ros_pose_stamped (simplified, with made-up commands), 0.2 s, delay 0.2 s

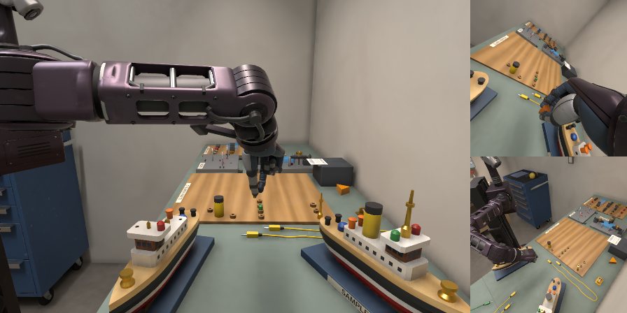R 226 -587 171, 5 5 -100, 95 31 6, 3, tips 11 31 105, 20 47 106, 5 44 105, -9 35 49, -18 35 44. Base. Camera -177 -845 357, 77 58 -26, 60 -80 -1
pose: {position: {x: 0.2261, y: -0.5871, z: 0.1706}, orientation: {x: 0.588, y: 0.808, z: 0.035, w: 0.006}}
gripper: {position: 0.0027}
thumb: {thumb_x: 0.0114, thumb_y: 0.0305, thumb_z: 0.1048}
index: {index_x: 0.0200, index_y: 0.0472, index_z: 0.1059}
middle: {middle_x: 0.0046, middle_y: 0.0445, middle_z: 0.1046}
ring: {ring_x: -0.0088, ring_y: 0.0353, ring_z: 0.0488}
little: {little_x: -0.0183, little_y: 0.0348, little_z: 0.0443}
base: {forward: 0.0000, left: 0.0000, turn_left: 0.000}

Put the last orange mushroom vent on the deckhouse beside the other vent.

pose: {position: {x: 0.2056, y: -0.5855, z: 0.1748}, orientation: {x: 0.574, y: 0.818, z: 0.036, w: 0.001}}
gripper: {position: 0.0000}
thumb: {thumb_x: 0.0134, thumb_y: 0.0365, thumb_z: 0.1028}
index: {index_x: 0.0191, index_y: 0.0412, index_z: 0.1039}
middle: {middle_x: 0.0057, middle_y: 0.0445, middle_z: 0.1046}
ring: {ring_x: -0.0088, ring_y: 0.0353, ring_z: 0.0498}
little: {little_x: -0.0180, little_y: 0.0348, little_z: 0.0443}
base: {forward: 0.0000, left: 0.0001, turn_left: 0.000}
